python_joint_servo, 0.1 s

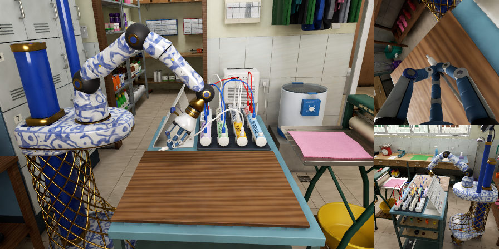R joints 19 52 14 88 -26 77 -14, 433 -133 884, -57 -17 -81, 75 29 -59, 0, tips 0 -6 144, 10 1 147, -6 1 148. Torso joints 564. Base. Camera 592 -1059 1345, -9 92 -37, 100 8 -4
arm.servo_j([0.336, 0.905, 0.242, 1.542, -0.447, 1.351, -0.236])
arm.gripper.move(0.000)
arm.move_thumb(0.000, -0.006, 0.144)
arm.move_index(0.010, 0.001, 0.147)
arm.move_middle(-0.006, 0.001, 0.148)
torso.move(0.564)
base.move(0.000, 0.000, 0.000)

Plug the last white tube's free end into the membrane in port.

arm.servo_j([0.358, 0.815, 0.291, 1.479, -0.418, 1.396, -0.332])
arm.gripper.move(0.028)
arm.move_thumb(0.000, 0.012, 0.132)
arm.move_index(-0.023, -0.013, 0.122)
arm.move_middle(0.025, -0.015, 0.121)
